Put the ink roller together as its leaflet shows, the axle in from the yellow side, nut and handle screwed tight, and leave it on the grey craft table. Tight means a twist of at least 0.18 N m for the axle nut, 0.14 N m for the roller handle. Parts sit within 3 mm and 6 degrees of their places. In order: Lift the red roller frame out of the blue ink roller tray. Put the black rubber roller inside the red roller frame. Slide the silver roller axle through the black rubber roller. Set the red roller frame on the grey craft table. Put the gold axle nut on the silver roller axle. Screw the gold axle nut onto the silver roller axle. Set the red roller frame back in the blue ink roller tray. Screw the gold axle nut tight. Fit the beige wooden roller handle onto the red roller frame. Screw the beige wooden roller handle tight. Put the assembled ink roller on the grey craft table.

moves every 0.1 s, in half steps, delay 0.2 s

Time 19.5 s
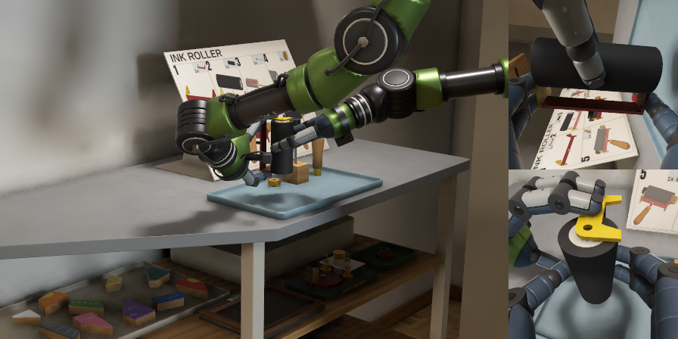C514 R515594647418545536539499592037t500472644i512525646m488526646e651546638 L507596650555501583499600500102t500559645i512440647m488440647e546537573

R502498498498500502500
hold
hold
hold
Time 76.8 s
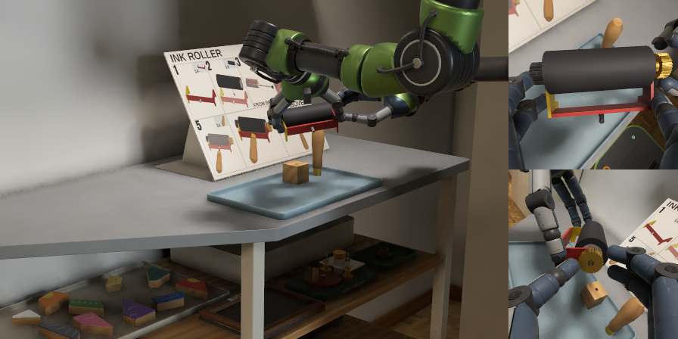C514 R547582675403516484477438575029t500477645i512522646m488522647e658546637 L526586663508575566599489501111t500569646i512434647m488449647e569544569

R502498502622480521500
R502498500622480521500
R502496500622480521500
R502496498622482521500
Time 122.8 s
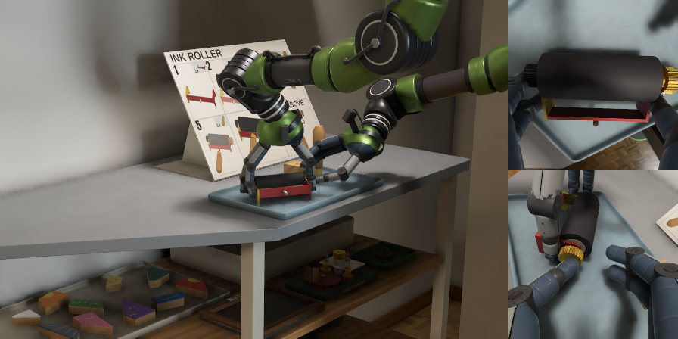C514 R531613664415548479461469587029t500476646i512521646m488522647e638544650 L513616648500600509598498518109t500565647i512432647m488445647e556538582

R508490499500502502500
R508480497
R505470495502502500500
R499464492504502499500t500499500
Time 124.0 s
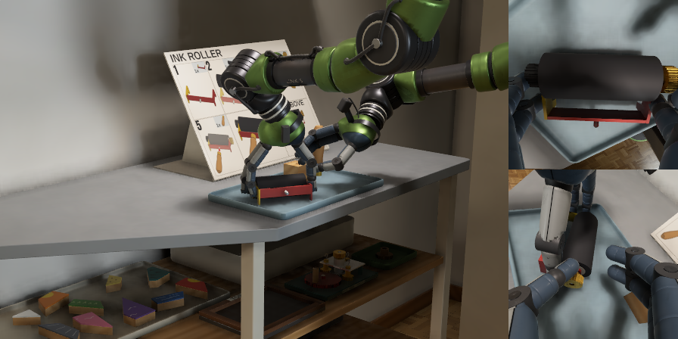C514 R528607661415549481462467587028t500477645i512521646m488522647e640544648 L513616649499600509598499518109t500566646i512432647m488446647e557539582

hold
hold
hold
hold
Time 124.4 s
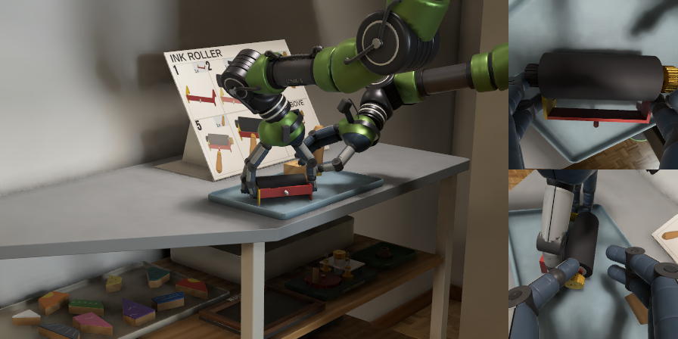C514 R528607661415549481462467587028t500477645i512521646m488522647e640544648 L513616649499600509598499518109t500566646i512432647m488446647e557539582

R502500500
hold
R502502502
hold
R502502500
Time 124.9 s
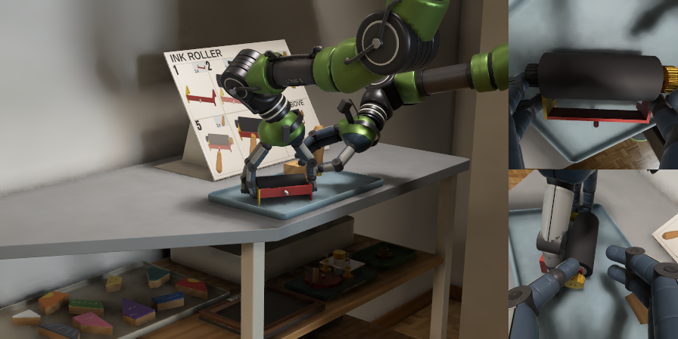C514 R528607661415549481462467587028t500477645i512521646m488522647e640544648 L513616649499600509598499518109t500566646i512432647m488446647e557539582

R502502500498500498500
hold
hold
R502502500
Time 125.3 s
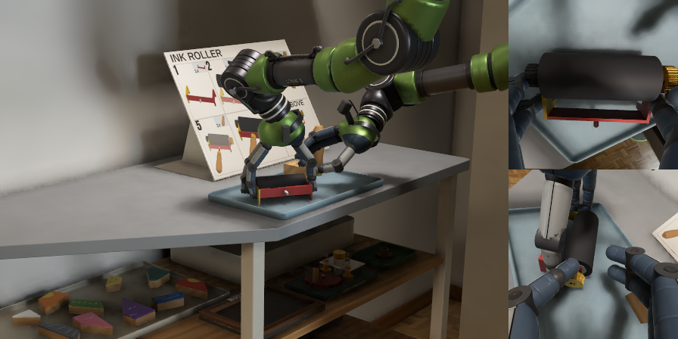C514 R528608662415549481462468587028t500477645i512521646m488522647e640544648 L513616649499600509598499518109t500566646i512432647m488446647e557539582

hold
R502502502
R502500502498500500500
R502502500
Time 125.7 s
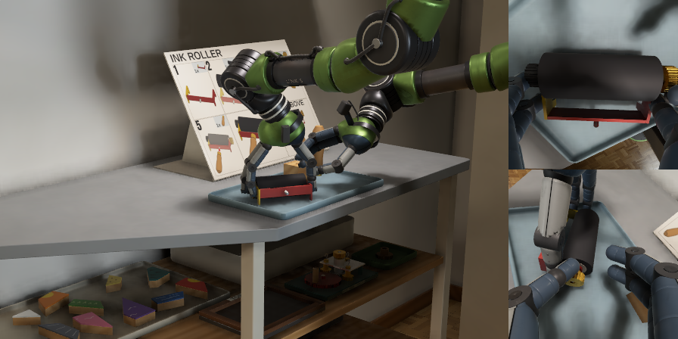C514 R528608662415549481462469587028t500477645i512521646m488522647e639544648 L513616649499600509598499518109t500566646i512432647m488446647e557539582

R502502500
hold
R502502500
R502502500
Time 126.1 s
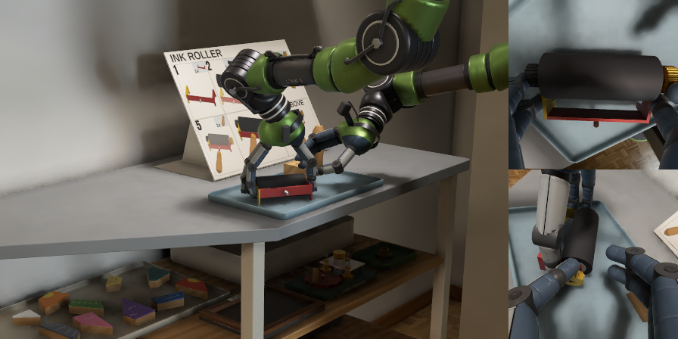C514 R528609662415549480462469587028t500477645i512521646m488522647e639544649 L513616649499600509598499518109t500566646i512432647m488446647e557539582

R502502500498500500500
R502500502
R504502501
hold
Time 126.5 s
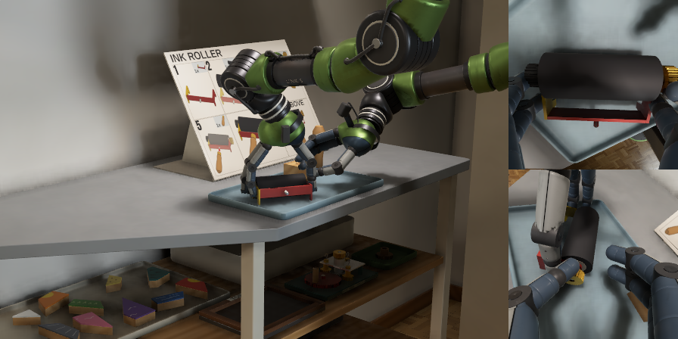C514 R528609662415549480462470587028t500477645i512521646m488522647e638544649 L513616649499600509598499518109t500566646i512432647m488446647e557539582

hold
R502502500500500498500
hold
R502498500500500500500 L502496500500500500500
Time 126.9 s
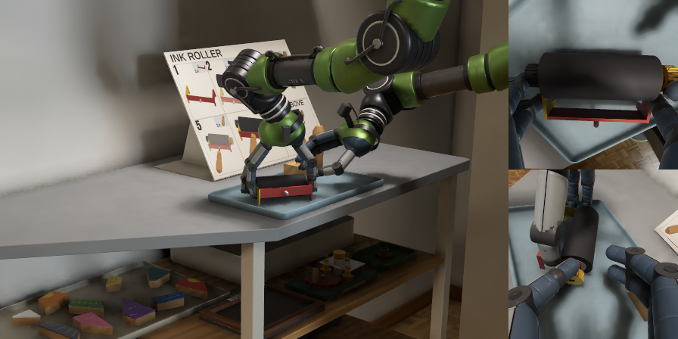C514 R528610662415549480462470588028t500477645i512521646m488522647e638544649 L513616649499600509598500518109t500566646i512432647m488446647e557539582

hold
hold
L502496498502500498500
hold
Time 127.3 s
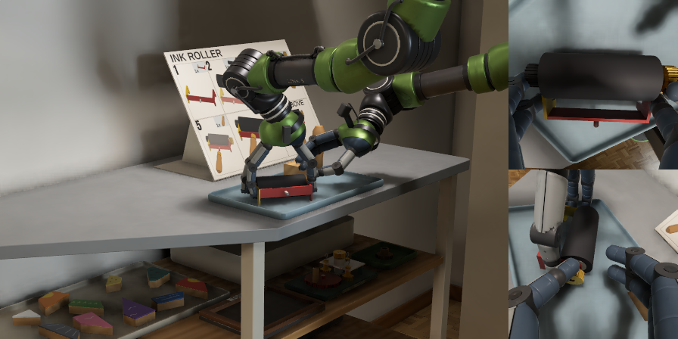C514 R528610662415549479462471588028t500477645i512521646m488522647e638544649 L513616649498600508598500518109t500566646i512432647m488446647e557539582

hold
R506500499500498502500 L502498498500500502500
R510502498501498504500 L502500500501500504500
R510506498
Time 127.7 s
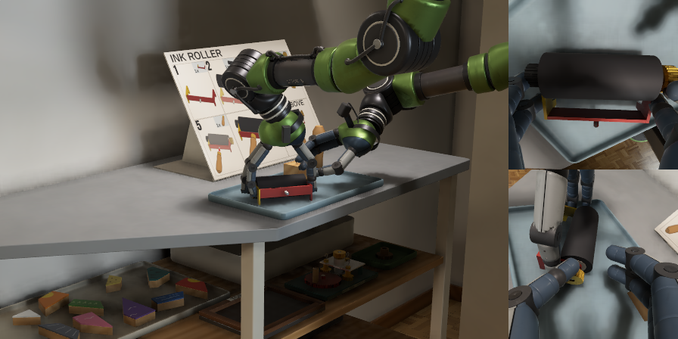C514 R529610662415548479462470588028t500477645i512521646m488522647e638544649 L513616649498600509598500518109t500566646i512432647m488446647e557539582

R506508499 L502498500
Rt500500501 L502498500502500500500
R500504502t500499501
R499502506
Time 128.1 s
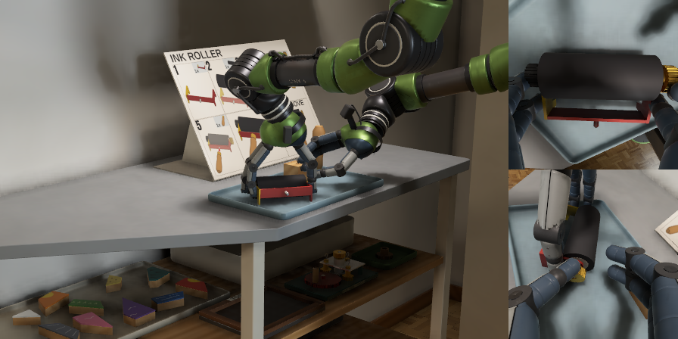C514 R530610662414547479462470587027t500478645i512521646m488522647e639544649 L514616649497600509598502519109t500566646i512432647m488446647e558539581

R498500511502500500500t500498501
R497502515
R497502515
R497506515
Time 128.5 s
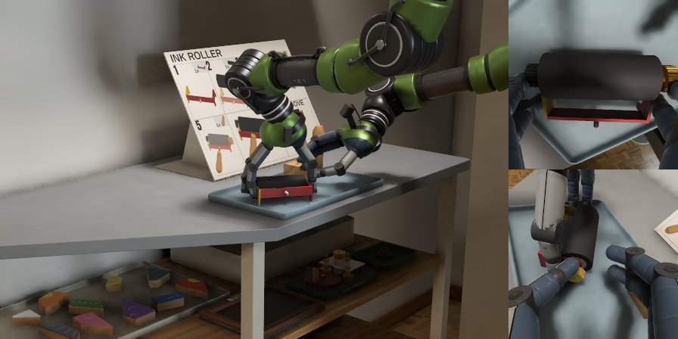C514 R529610664414547478462470587029t500476646i512521646m488522647e638544650 L514616649497599509598502519109t500566646i512432647m488446647e558539581

R498508513
R498512513t500499500
R498518513t500498500
R500520510
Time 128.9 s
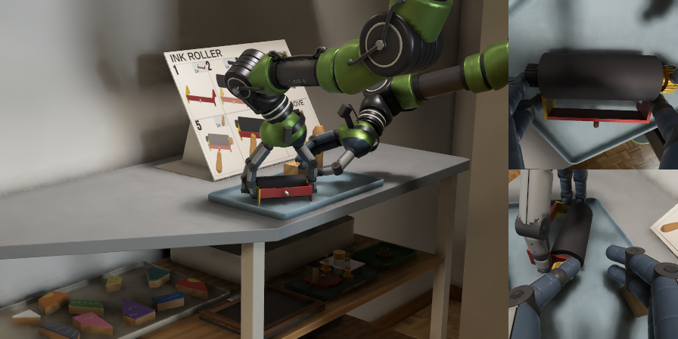C514 R528611667414547479462470587026t500479645i512521646m488522647e636543652 L514616649497600509598502519109t500566646i512432647m488446647e558539581

R499514508t500497500
R499504508t500496500
R497490507
R500476500
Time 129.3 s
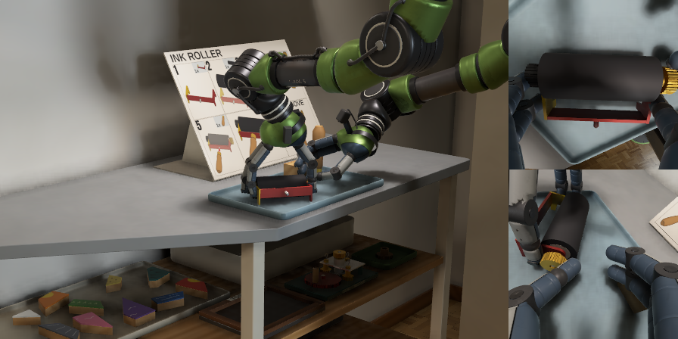C514 R528614669415547479461470587027t500477645i512521646m488521646e634542654 L514616649497600509598502518109t500566646i512432647m488446647e558539581

R502470489
R508474476t500501500
R510482468 L502498498
R508492468t500502500
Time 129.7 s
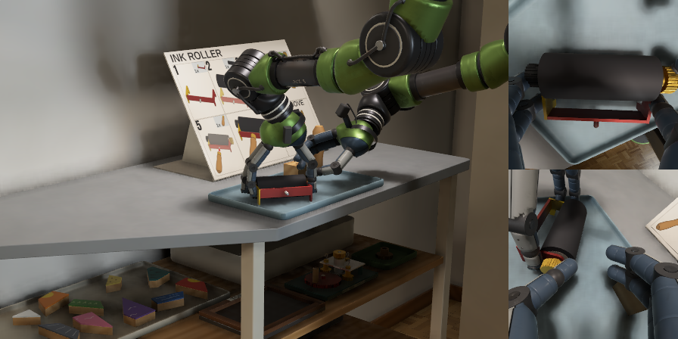C514 R528610667415548479461469587030t500475645i512521646m488522647e636543652 L513616649497600509598502518109t500566646i512432647m488446647e558539581

R507502472
R505510483
R505514493
R502510500
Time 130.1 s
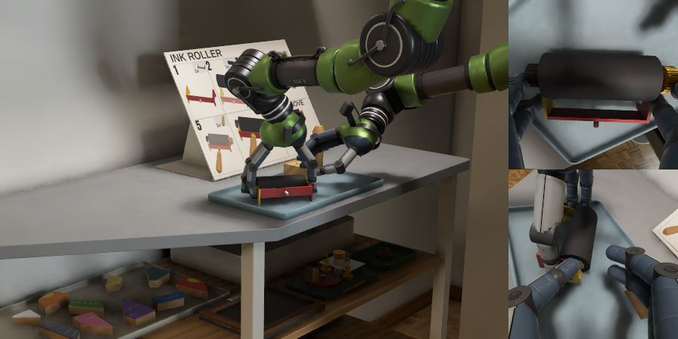C514 R529610662415547479462469587028t500477645i512521646m488522647e639544649 L514616649497600509598502518109t500566646i512432647m488446647e558539581

R501504504
R499502506
R498500511t500499501
R499500514
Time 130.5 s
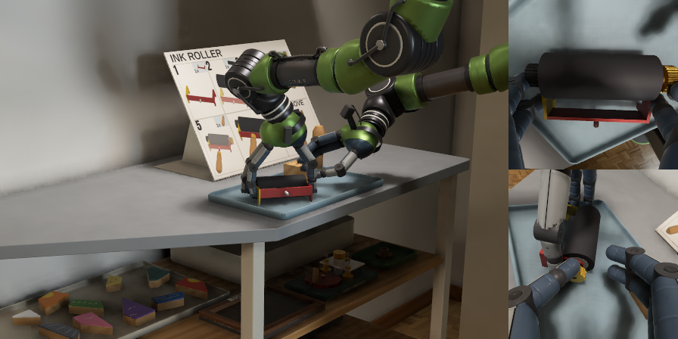C514 R529610662414547478461470587028t500477645i512521646m488522647e638544649 L514616649497599509598502519109t500566646i512432647m488446647e558539581

R497502517
R497506517
R497510515t500502500
R499512514
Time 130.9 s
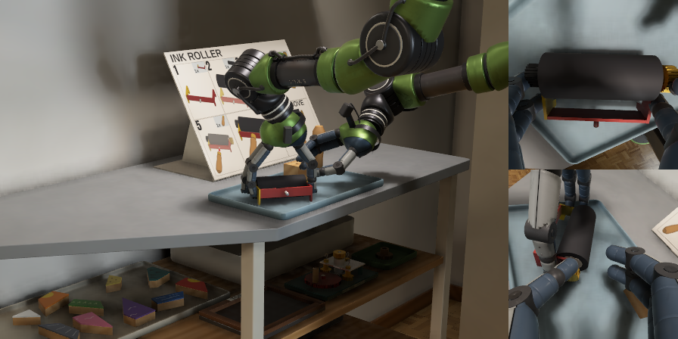C514 R529610665414547478462470587028t500477646i512521646m488522647e637543651 L514616649497600509598502519109t500566646i512432647m488446647e558539581

R500516512
R500518510t500498500
R499514508
R499504508
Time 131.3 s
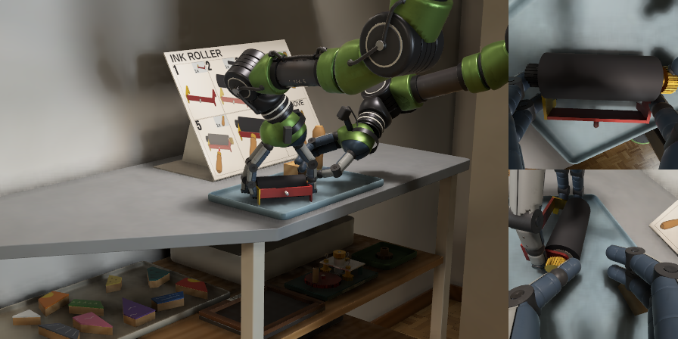C514 R528613668414547479462470587026t500478645i512521646m488522647e634542653 L513616649497600509598502518109t500566646i512432647m488446647e558539581

R499490508t500497500
R500478500
R502470489t500499500
R508474476
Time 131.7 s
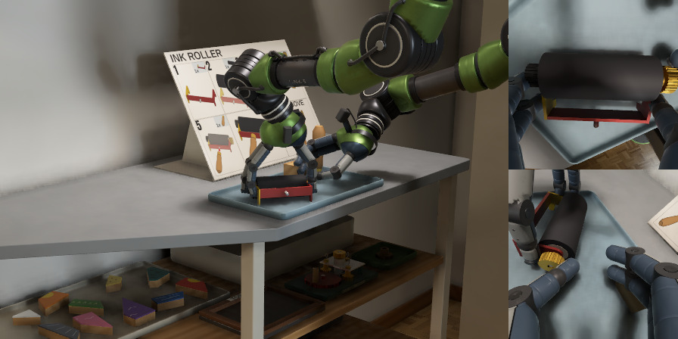C514 R528611669414547479462469587029t500476645i512521646m488522646e634542653 L513616649497600509598502518109t500566646i512432647m488446647e558539581

R508482468t500501500
R508494468
R507502472
R507504482
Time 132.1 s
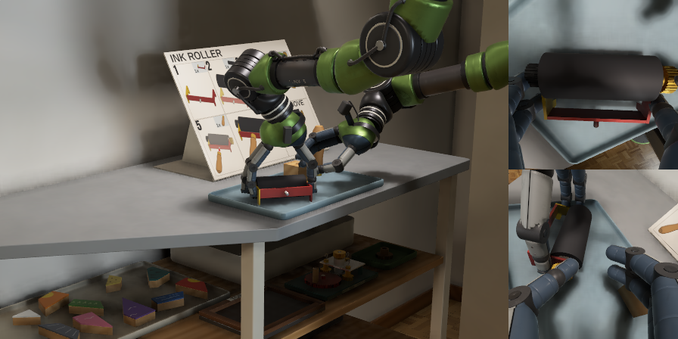C514 R529609664415547479462469587028t500477645i512521646m488522647e638544650 L513616649497600509598502518109t500566646i512432647m488446647e558539581

R504502491
hold
hold
R500504500
